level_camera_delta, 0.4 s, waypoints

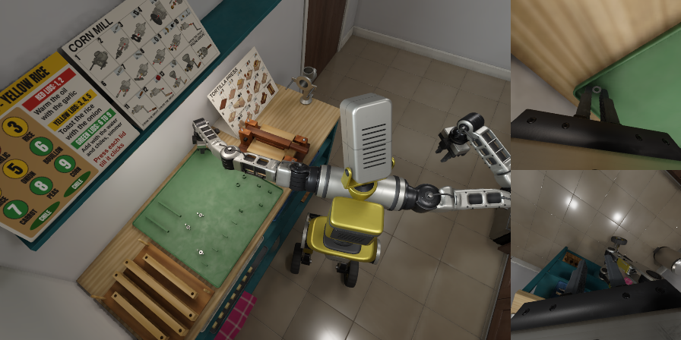R 675 1062 633, -1 100 0, 18 0 -98, 34. L -411 1259 857, -21 98 -3, 14 0 -99, 15. Base. Camera 1279, -8 87 49, 100 9 0

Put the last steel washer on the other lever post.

R500500500 L500496500500500500498 B500500500
